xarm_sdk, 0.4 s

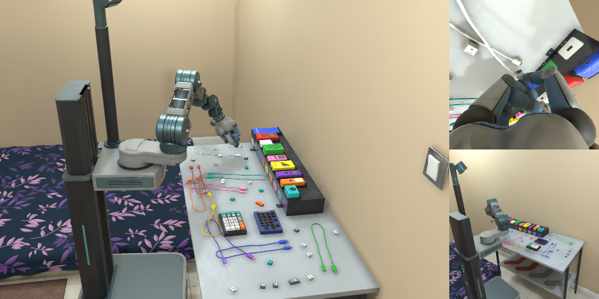R 516 357 70, 54 -7 -84, 83 -11 54, 0, tips 0 21 128, 9 0 153, 0 -19 96, -9 0 153. Base. Camera 322 -1707 1115, 6 89 -46, 100 -6 2
arm.set_servo_cartesian([516.2, 357.4, 69.6, 147.3, 0.0, 82.5])
arm.set_gripper_position(0)
arm.move_thumb(0.0, 21.1, 128.4)
arm.move_index(8.8, 0.0, 152.6)
arm.move_middle(0.0, -18.7, 95.8)
arm.move_ring(-9.2, 0.0, 152.5)
base.move(0.0, 0.0, 0.0)

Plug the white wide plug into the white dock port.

arm.set_servo_cartesian([516.9, 357.6, 51.5, 147.2, 0.0, 81.8])
arm.move_thumb(0.0, 27.4, 121.6)
arm.move_index(-8.2, 0.0, 140.6)
arm.move_middle(0.0, -23.3, 98.0)
arm.move_ring(7.6, 0.0, 140.6)
